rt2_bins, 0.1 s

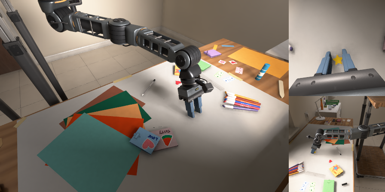R 580 -802 17, 0 -43 -90, -100 0 0, 32. Camera 216 -990 468, 38 60 -71, 83 -56 -2

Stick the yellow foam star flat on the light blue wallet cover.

0 129 129 128 128 128 128 179
